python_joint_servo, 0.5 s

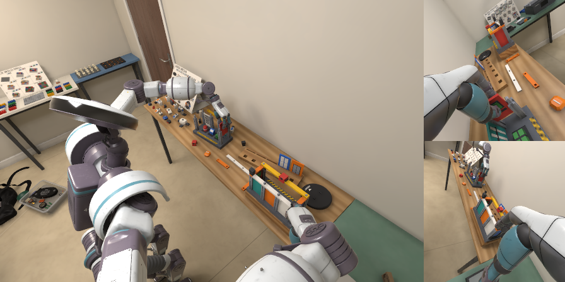R joints 72 122 -49 116 141 -57 -56, 431 -568 344, 0 0 -100, 71 70 0, 119, tips 21 -14 152, 30 130 154, 6 130 154. L joints 115 51 -94 89 121 -59 -58, 761 191 162, 1 -4 -100, -9 100 -4, 1, tips 22 -45 154, 30 -67 155, 6 -66 155. Torso joints 441. Camera 104 -689 1065, 39 62 -68, 78 -61 -11
right.servo_j([1.252, 2.132, -0.859, 2.017, 2.456, -0.987, -0.983])
right.gripper.move(0.119)
right.move_thumb(0.021, -0.014, 0.152)
right.move_index(0.030, 0.130, 0.154)
right.move_middle(0.006, 0.130, 0.154)
left.servo_j([2.002, 0.886, -1.646, 1.551, 2.109, -1.025, -1.005])
left.gripper.move(0.001)
left.move_thumb(0.022, -0.045, 0.154)
left.move_index(0.030, -0.067, 0.155)
left.move_middle(0.006, -0.066, 0.155)
torso.move(0.441)

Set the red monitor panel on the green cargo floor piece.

right.servo_j([1.252, 2.132, -0.861, 2.017, 2.456, -0.987, -0.983])
right.move_middle(0.006, 0.130, 0.155)
left.servo_j([1.936, 0.866, -1.660, 1.520, 2.095, -0.984, -1.055])
left.gripper.move(0.000)
left.move_thumb(0.023, -0.055, 0.150)
left.move_index(0.030, -0.061, 0.152)
left.move_middle(0.007, -0.062, 0.153)
